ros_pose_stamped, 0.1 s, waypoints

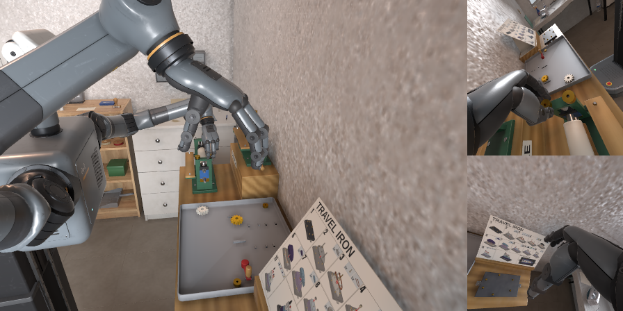R 412 -331 590, 0 0 -100, 91 -42 0, 96, tips 17 -13 122, 29 106 123, 6 107 125, -18 107 121. L 499 456 197, 0 0 -100, -15 99 0, 16, tips 18 -30 123, 25 -61 125, 6 -64 124, -13 -42 57. Base. Camera 339 -730 775, 20 87 -44, 97 -22 1
right_pose: {position: {x: 0.4119, y: -0.3313, z: 0.5897}, orientation: {x: -0.844, y: -0.537, z: 0.000, w: 0.002}}
right_gripper: {position: 0.0960}
right_thumb: {thumb_x: 0.0168, thumb_y: -0.0127, thumb_z: 0.1219}
right_index: {index_x: 0.0291, index_y: 0.1060, index_z: 0.1235}
right_middle: {middle_x: 0.0056, middle_y: 0.1070, middle_z: 0.1246}
right_ring: {ring_x: -0.0180, ring_y: 0.1068, ring_z: 0.1211}
left_pose: {position: {x: 0.4986, y: 0.4557, z: 0.1965}, orientation: {x: 0.077, y: -0.997, z: 0.000, w: 0.001}}
left_gripper: {position: 0.0156}
left_thumb: {thumb_x: 0.0183, thumb_y: -0.0303, thumb_z: 0.1230}
left_index: {index_x: 0.0248, index_y: -0.0614, index_z: 0.1247}
left_middle: {middle_x: 0.0056, middle_y: -0.0635, middle_z: 0.1239}
left_ring: {ring_x: -0.0135, ring_y: -0.0419, ring_z: 0.0570}
base: {forward: 0.0000, left: 0.0000, turn_left: 0.000}

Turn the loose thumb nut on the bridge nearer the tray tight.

right_pose: {position: {x: 0.4123, y: -0.3307, z: 0.5893}, orientation: {x: -0.844, y: -0.537, z: 0.000, w: 0.002}}
left_pose: {position: {x: 0.4996, y: 0.4565, z: 0.1962}, orientation: {x: -0.006, y: -1.000, z: 0.000, w: 0.002}}
left_gripper: {position: 0.0012}
left_thumb: {thumb_x: 0.0180, thumb_y: -0.0321, thumb_z: 0.1224}
left_index: {index_x: 0.0248, index_y: -0.0606, index_z: 0.1240}
left_middle: {middle_x: 0.0056, middle_y: -0.0629, middle_z: 0.1233}
left_ring: {ring_x: -0.0132, ring_y: -0.0412, ring_z: 0.0577}
